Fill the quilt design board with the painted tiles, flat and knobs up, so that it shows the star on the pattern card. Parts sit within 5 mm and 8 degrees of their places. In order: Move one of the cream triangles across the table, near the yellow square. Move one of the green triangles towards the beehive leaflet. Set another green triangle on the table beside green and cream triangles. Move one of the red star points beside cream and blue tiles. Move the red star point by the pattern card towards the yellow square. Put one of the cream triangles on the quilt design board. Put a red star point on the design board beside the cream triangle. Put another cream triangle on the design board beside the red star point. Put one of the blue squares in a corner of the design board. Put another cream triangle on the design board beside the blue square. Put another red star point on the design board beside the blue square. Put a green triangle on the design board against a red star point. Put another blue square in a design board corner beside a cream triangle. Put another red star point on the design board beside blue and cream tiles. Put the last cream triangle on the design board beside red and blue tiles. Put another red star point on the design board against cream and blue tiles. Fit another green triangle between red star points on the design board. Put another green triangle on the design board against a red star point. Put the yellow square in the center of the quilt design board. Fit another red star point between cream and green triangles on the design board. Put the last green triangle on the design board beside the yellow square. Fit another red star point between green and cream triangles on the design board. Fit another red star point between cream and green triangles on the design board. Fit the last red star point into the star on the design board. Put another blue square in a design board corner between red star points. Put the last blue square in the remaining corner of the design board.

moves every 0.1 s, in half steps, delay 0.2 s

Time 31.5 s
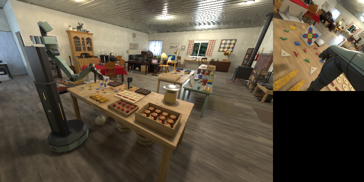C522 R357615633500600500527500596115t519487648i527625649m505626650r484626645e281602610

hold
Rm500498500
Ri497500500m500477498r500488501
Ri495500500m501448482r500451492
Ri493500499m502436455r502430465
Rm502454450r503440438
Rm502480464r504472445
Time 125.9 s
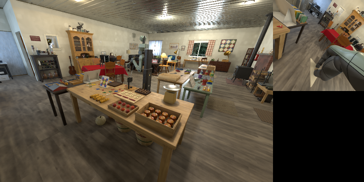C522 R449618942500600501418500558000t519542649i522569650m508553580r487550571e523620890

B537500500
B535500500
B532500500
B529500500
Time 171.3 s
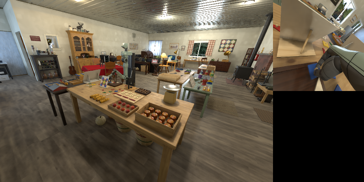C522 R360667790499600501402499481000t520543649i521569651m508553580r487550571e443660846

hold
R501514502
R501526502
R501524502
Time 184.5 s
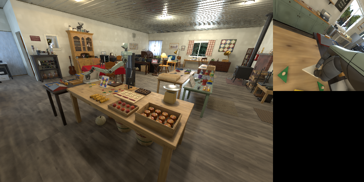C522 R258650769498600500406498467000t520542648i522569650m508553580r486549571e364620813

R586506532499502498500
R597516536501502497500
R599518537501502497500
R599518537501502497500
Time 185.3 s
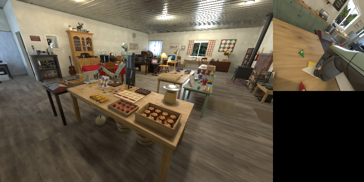C522 R297653784497600499404497471000t520542648i522569650m508553580r486549571e394647825

R600520534500504496500
R602520529500504496500
R605520519501504497500
R607520505503504497500
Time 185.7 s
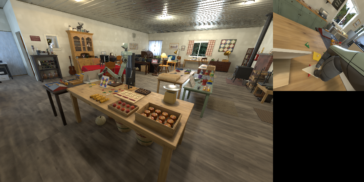C522 R319657791498600499404498473000t520542648i522569650m508553580r486549571e412656831

R605520491501506497500
R603520476501508497500
R599520461501508497500
R593520453501508497500
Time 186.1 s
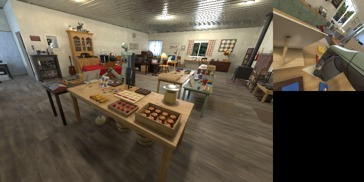C522 R342661792498600499403498477000t520542648i522569650m508553580r486549571e431659838

R586518453499508498500
R584514457499510498500
R583510466499512498500
R575512478499512498500
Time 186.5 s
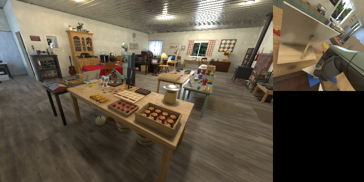C522 R362665782498600500401498484000t520542648i522569650m508553580r486549571e439660843

R547522488
R520526496501502497500
R505518498
R501504497499500498500
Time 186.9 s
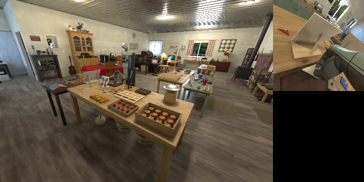C522 R375668778498600500400498491000t520542648i522569650m508553580r486549571e441660847

R500500500
hold
R500502500
R499510498500502500500
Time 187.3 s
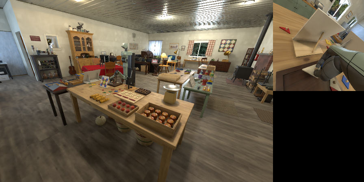C522 R376669778499600500400499491000t520542648i522569650m508553580r486549571e441660847

R499516498
R500516500500502500500
R500514500
R500510500
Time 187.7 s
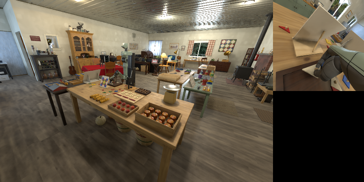C522 R375672778499600500400499492000t520542648i522569650m508553580r486549571e442660848

R499508498
R497506497
R495504498
hold
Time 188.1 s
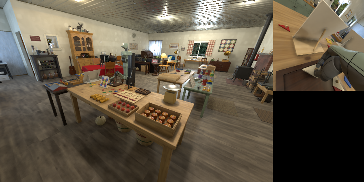C522 R375674777499600500400499493000t520542648i522569650m508553580r486549571e442660849

R499502498
hold
R500500500
hold
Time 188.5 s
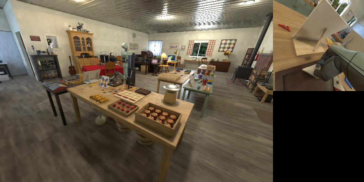C522 R375675777499600500400499493000t520542648i522569650m508553580r486549571e442660849

hold
R500498500t500504499i500496499r500501500
Rt500501500i500499500r500501500
Rt500499500i500501500r500499500
Rr500499500
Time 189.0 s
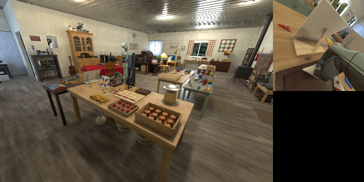C522 R375674777499600500400499493000t519542648i521569650m508553580r486550571e442660849

Rt500499500i500501500
R500498500t500499500i500501500
Rt500496500i499504500
R500494500t500495500i499506500m500500503r500500503
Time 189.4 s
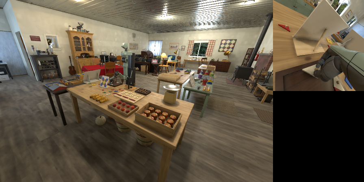C522 R375674777499600500400499493002t519541649i522571650m508553580r486549571e442660849

R503474497m500499506r500500506
R511456486500498500500m500500506r500500506
R531462456500494500500m500500506r500500505
R550476425500490500500m500500503
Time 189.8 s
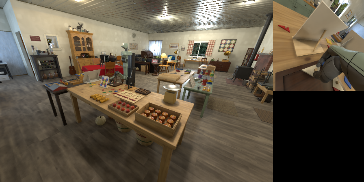C522 R375670776499600500400499493009t519536649i521576650m508552584r486549576e440660846

R556490410502490499500m500500503
R551498403
R536500397499500498500
R517500394499506498500
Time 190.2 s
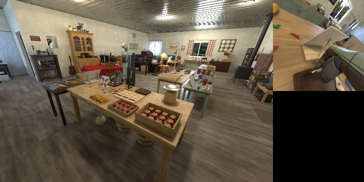C522 R385666760498600500401498487010t519536649i521577650m508552589r486549579e436659833

R498500392499514498500
R483498392497518499500
R471498395497522499500
R459498402497526499500
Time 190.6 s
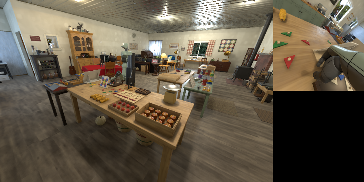C522 R388666737499600501400499494010t519536649i521577650m508552589r486549579e432654811

R447498414498532501500
R437500425498534501500
R427500443498534501500
R419498459498536501500
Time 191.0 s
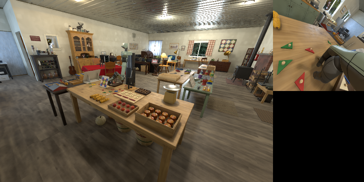C522 R378666716499600501401499516010t519536649i521577650m508552590r486549579e426643789

R414498474496536500500
R410500485496536502500
R415506491498534501500
R425514494498530501500
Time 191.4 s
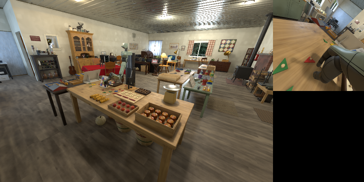C522 R361666708499600500409499542010t519536649i521577650m508552590r486549579e415631776

R453526497498520501500
R481536497
R496526500
hold
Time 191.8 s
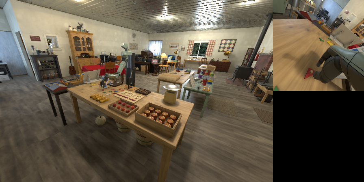C522 R347670707500600500418500558010t519536649i521577650m508552590r486549579e409624771

R501500502
R501500502500500500500
R500502500
R500516500
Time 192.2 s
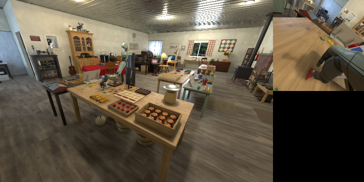C522 R347672707499600500418499558010t519536649i521577650m508552590r486549579e409624771

R500530500
R500532500
R500526500
R500514500
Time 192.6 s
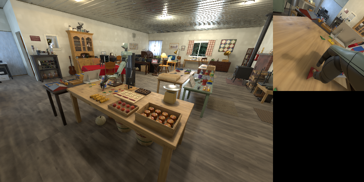C522 R347676707499600500418499558010t519536649i521577650m508552590r486549579e409624772

hold
hold
Rt500503500i500496500
Rt500505500i500494500
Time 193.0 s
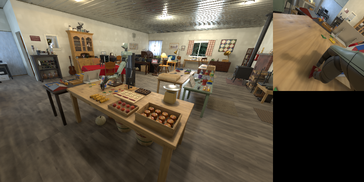C522 R347679707499600500418499558010t519536649i521577650m508552590r486549579e409625772

Ri500494500
Rt500504500i501494500
Rt500504500i501494500
Rt500504500i501494500
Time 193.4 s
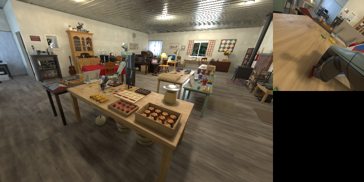C522 R347679707499600500418499558002t519540649i521570651m508552590r486549579e409625772

Rt500502499i500496498
Rt501504498i501494497m500500497r501500497
R502490499t501505498m500499496
R502466499t501508499i501493499r500500496
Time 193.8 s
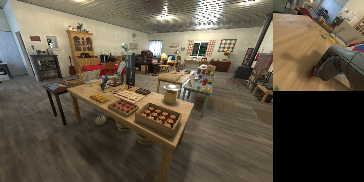C522 R347679707499600500418499558000t519541649i522568650m508552589r486549579e409625772

R511448504500496500500t501507499i501494499m500500496r500500497
R531448510500488500500m500500496r500500497
R549458518500480500500i501493498r500501497
R564470522503474501500m500501497
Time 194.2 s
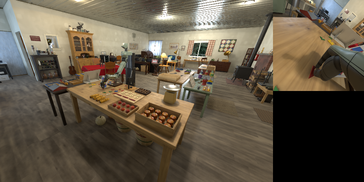C522 R350670707499600499416500554000t519541649i522568651m508552583r487549574e411627773

R578484524503468501500
R584496527502464499500
R585502528502464499500
R584502531502464499500
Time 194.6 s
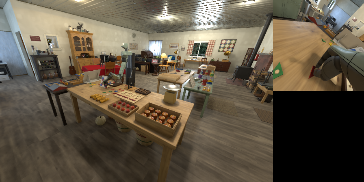C522 R366665712499600499406499534000t519541649i522568651m508553581r487550572e421639784

R581502534502464499500
R569502544502464499500
R556504554502466499500
R538502571501466497500
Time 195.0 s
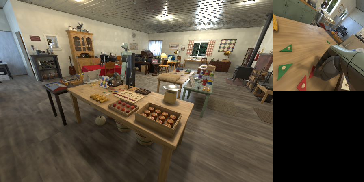C522 R383665720498600500400498507000t519541649i522568651m508553581r487550572e430649797

R521502587501466497500
R499502597502470499500
R481500600500474500500
R470500601500474500500
